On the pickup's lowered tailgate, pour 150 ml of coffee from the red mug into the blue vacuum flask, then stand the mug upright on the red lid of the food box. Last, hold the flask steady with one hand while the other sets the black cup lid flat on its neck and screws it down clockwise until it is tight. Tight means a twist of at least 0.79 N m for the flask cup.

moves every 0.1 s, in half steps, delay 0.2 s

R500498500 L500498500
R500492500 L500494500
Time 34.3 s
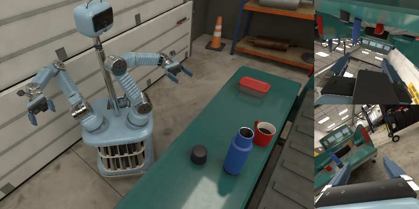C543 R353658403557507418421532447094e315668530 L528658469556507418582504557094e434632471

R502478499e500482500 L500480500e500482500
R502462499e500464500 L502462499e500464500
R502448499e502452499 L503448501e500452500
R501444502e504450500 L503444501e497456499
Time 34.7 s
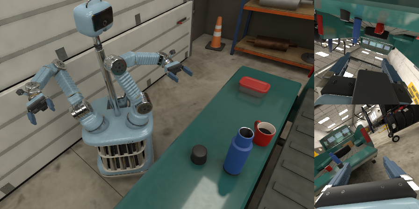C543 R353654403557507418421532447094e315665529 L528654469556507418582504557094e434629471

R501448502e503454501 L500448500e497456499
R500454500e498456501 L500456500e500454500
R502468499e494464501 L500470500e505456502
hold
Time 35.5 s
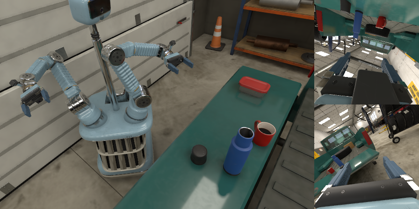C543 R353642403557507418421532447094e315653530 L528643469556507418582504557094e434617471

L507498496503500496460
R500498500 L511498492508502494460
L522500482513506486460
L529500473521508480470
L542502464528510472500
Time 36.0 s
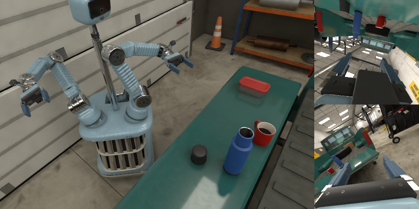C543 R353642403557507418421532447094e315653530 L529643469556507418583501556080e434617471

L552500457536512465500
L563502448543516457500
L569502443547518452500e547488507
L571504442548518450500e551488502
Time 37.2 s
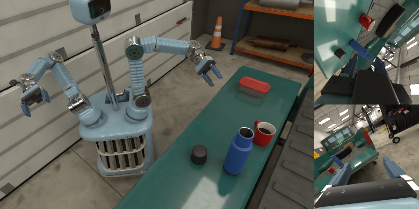C543 R353642403557507418421532447094e315653530 L566645436539538416545412482050e467612478

L571500442537536451500
L571500442537540451500
L571500442536542452500
L572502444534544453500
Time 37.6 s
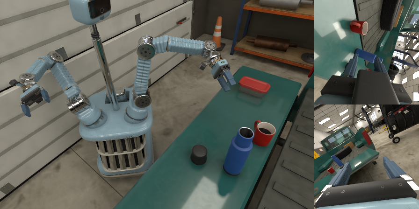C543 R353642403557507418421532447094e315653530 L581646425533548419505413451050e484615480

L572504444535544454500
L565510447532544454500
L562522454532546454500
L548544468528550455500
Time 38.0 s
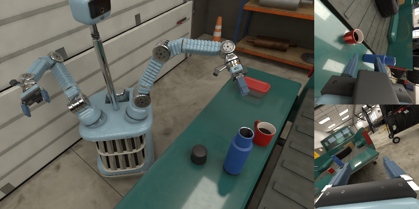C543 R353642403557507418421532447094e315653530 L595647413525558423462432437050e507625481

L538564478527552456500
L528578485525554457500
L524584490524552460500
L522582495521550464500
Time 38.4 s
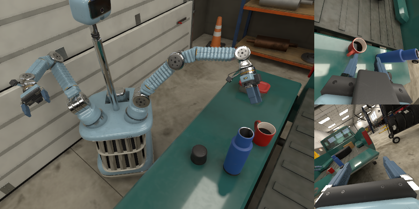C543 R353642403557507418421532447094e315653530 L604657407518566427424462447050e522637477

L518572495520544469500
L514558497517536473500
L512546496514530479500
L508530498510520485500
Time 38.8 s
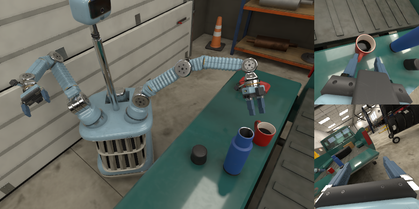C543 R353642403557507418421532447094e315653530 L608672406511573432406486469050e528645474

L504518500506512490500
hold
hold
L500496500
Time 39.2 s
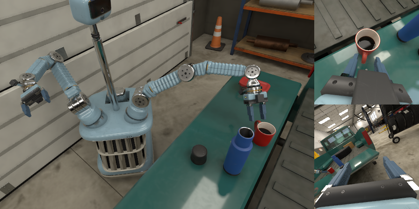C543 R353642403557507418421532447094e315653530 L610680405510577436401500485050e531649472

hold
hold
L497504504
L499514507500502500500
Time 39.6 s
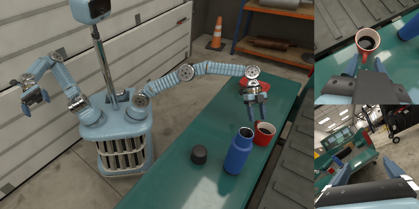C543 R353642403557507418421532447094e315653530 L610680405510577436401500485050e532649471

L500528513
L502540512
L502540504
L502534492
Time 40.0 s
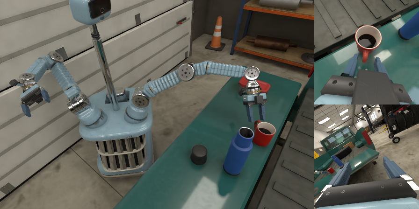C543 R353642403557507418421532447094e315653530 L610684406509577436401500486050e532649473

L502528483
L502524478
L501520481
L500514487
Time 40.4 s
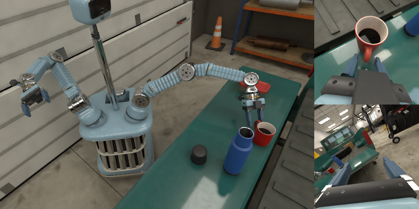C543 R353642403557507418421532447094e315653530 L611691405509576436401500486050e532650474

L498506492
hold
hold
L499494503502502499460
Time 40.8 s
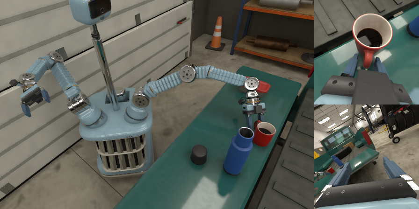C543 R353642403557507418421532447094e315653530 L612695402509577436401500486050e533652472

L501494502502502499460
L500496500500500500460
L498496501499500498467
hold
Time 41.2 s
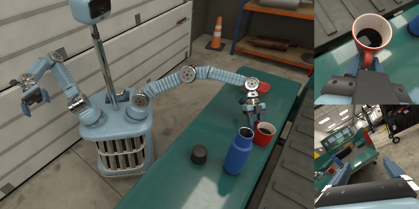C543 R353642403557507418421532447094e315653530 L612695402509577437401500487026e534652472

L498496501500500500500
hold
L498488501
L498480501
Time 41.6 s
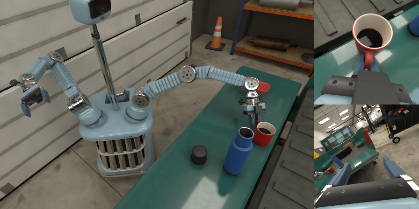C543 R353642403557507418421532447094e315653530 L612695402509577437401500486018e533652472

L497460499
L494444497499498498500
L484426483498494492500
L473416476502490487500
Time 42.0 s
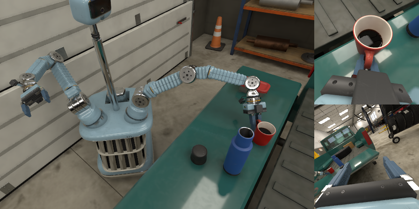C543 R353642403557507418421532447094e315653530 L612691402509578437401500486018e533652470

L463408465502486483500
L460408462503484480500
L456410460503484480500
L455408458503484480500
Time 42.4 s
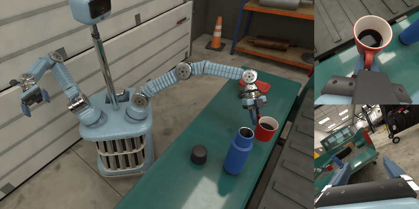C543 R353642403557507418421532448094e315653530 L607676396521578441403509478018e523639469

L457410457503484480500
L458410459503484480500
L456410460503484480500
L457412462503484480500
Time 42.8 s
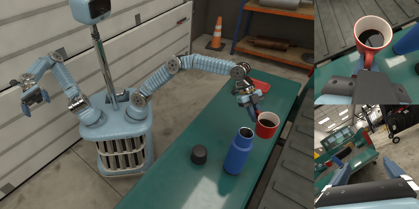C543 R353642403557507418421532448094e315653530 L599662389536577447408522469018e515632467

L461420464504486482500
L466432470504490482500
L469446476504494482500
L472456481506496481500
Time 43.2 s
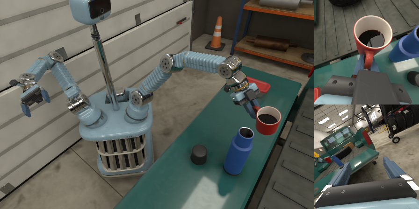C543 R353642403557507418421532448094e315653530 L590644381553573456416536459018e508628461

L472462485508498480500
L472464485508500480500
L473466487508502480500
L476470488509502482500
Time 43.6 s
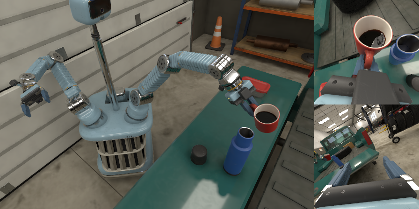C543 R353642403557507418421532448094e315653530 L585637377563568462423549459018e504627459

L480476492506500486500
L486484496502500490500
hold
hold
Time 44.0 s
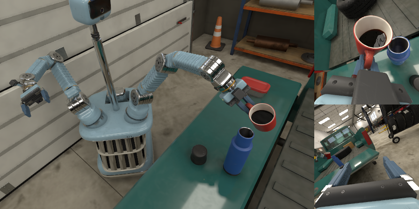C543 R353642403557507418421532448094e315653530 L581632374570563465428559463018e502625458

hold
L498492501
hold
hold
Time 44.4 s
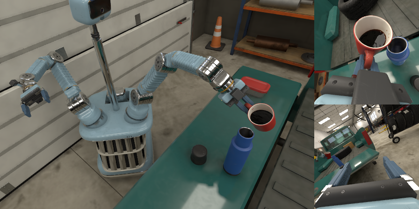C543 R353642403557507418421532447094e315653530 L580632374570562465429560463018e501625458

hold
hold
hold
hold
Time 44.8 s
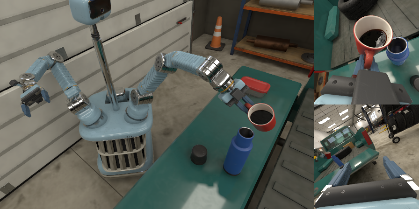C543 R353642403557507418421532447094e315653530 L580632374570562465429559463018e501625458

hold
L498494501496500497500
hold
hold
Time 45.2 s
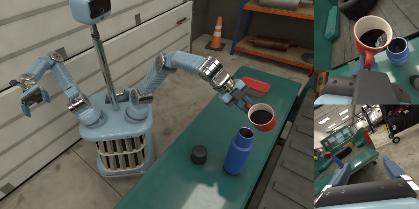C543 R353642403557507418421532447094e315653530 L580632374570562465429559463018e501625459

hold
hold
hold
hold
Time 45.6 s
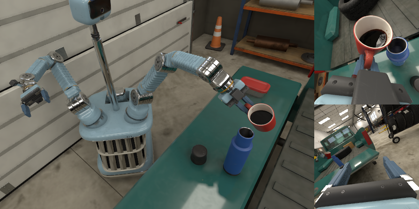C543 R353642403557507418421532447094e315653530 L580632374570562465429560462018e501625459

hold
hold
hold
L498490501502502483500
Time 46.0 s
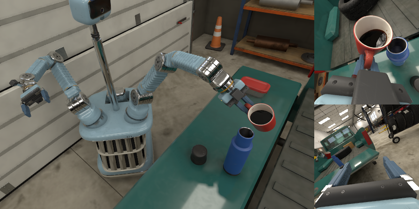C543 R353642403557507418421532447094e315653530 L580632374571562465429560462018e501625459

L498486501507502467500
L499486503512502459500
L502490504514502463500
L505494504511500474500
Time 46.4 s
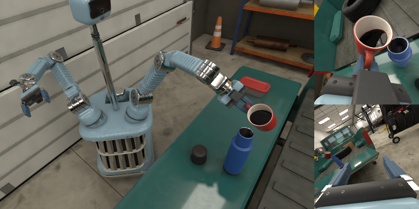C543 R353642403557507418421532447094e315653530 L580631374578552466438570465018e499623462

L506494506507500483500
L506494506505500488500
L505494504503500489500
L502492504503500489500
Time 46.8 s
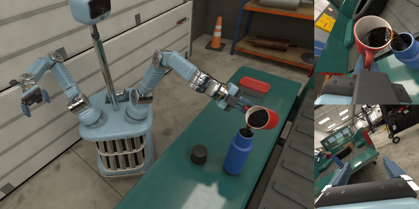C543 R353642403557507418421532447094e315653530 L582631374586541470451582472018e498622463

L499490503503500489500
L497488504503500489500
L498490501503500489500
L498490501503500489500
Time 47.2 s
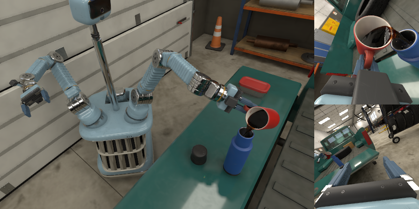C543 R353642403557507418421532447094e315653530 L582631375588537471456586475018e498622463

L498488501503500489500
L499490503503500489500
L499490503502500490500
L498490501502500490500
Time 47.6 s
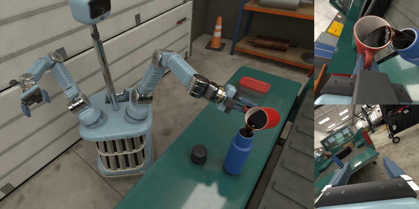C543 R353642403557507418421532447094e315653530 L582630375591531473462590478018e498622464

L496488502504500491500
L496490502504500491500
L496490502503500489500
L498490501503500489500
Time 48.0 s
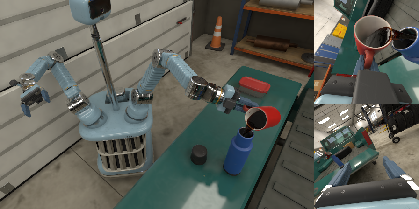C543 R353642403557507418421532447094e315653530 L582629375593527474468593481018e498622464

L498490501503500489500
L498490501503500489500
L496490502503500489500
L496490502504500491500
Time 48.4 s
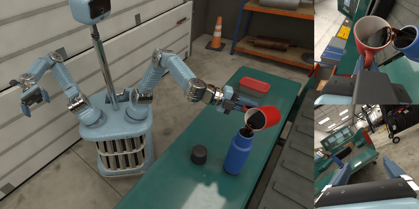C543 R353642403557507418421532447094e315653530 L582628374594521474474595484018e497622464

L496490500504500491500
L497490499503500489500
L496490500502500490500
L496490502502500492500
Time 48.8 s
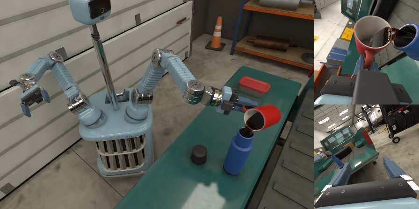C543 R353642403557507418421532447094e315653530 L582627374596516475480597488018e497622464

L496490502502500492500
L496492502
L496494500499500498500
L496498500492500511500
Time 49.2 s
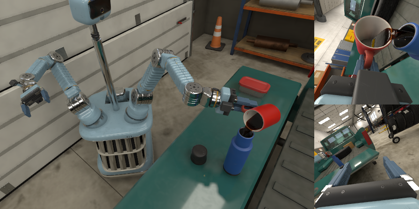C543 R353642403557507418421532447094e315653530 L581627374596511475486599490018e497622464

L497504499485500526500
L498508501479500534500
L499508503479500536500
L502506504480500535500
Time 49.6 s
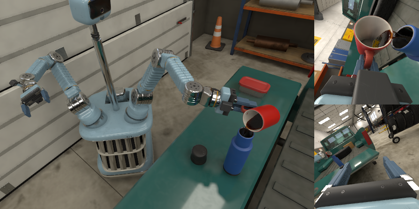C543 R353642403557507418421532447094e315653530 L581627374595518475478597486018e497622463

L506504506479500534500
L511510508478500535500e514508501
L515518510478500535500
L521530514480500535500
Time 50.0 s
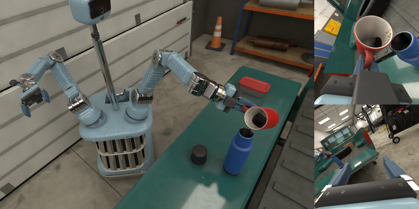C543 R353643403557507418421532447094e315653530 L581630374587540470452583473018e499623463

L521536514479500534500
L522536516481500533500
L519530515482500530500
L516516512485500524500
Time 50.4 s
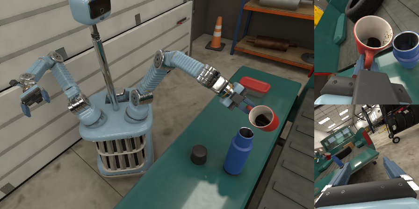C543 R353642403557507418421532447094e315653530 L586638376575556464433564463018e502624464

L512506510489500517500
L506496506493500508500
hold
hold
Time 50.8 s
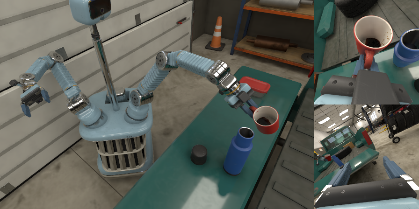C543 R353642403557507418421532447094e315653530 L589642378565564458424549458018e504626464

L498494501
hold
hold
hold
